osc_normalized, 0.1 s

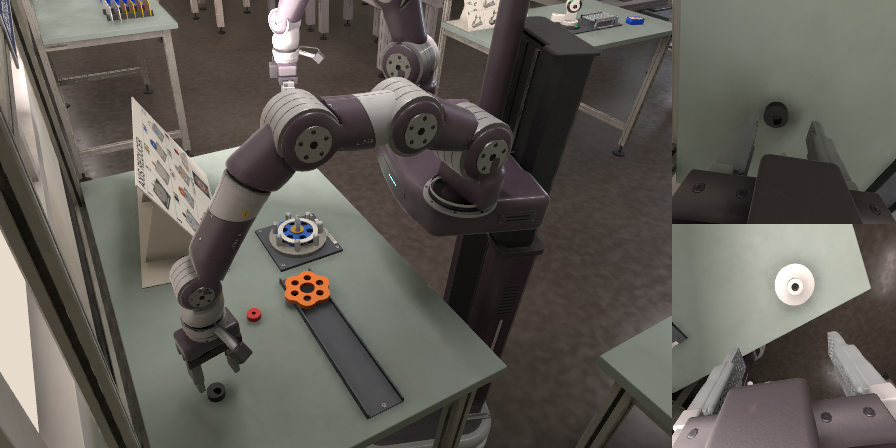R 323 -432 203, 0 0 -100, 0 -100 0, 94. L 513 327 52, -1 -1 -100, -87 -49 2, 55. Base. Camera 406 889 804, -13 -78 -61, -99 15 2

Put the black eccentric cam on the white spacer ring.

[0.000, 0.000, 0.000, 0.000, 0.000, 0.000, -1.00, 0.004, 0.003, -0.003, -0.006, 0.000, -0.273, -0.18, 0.000, 0.000, 0.000]
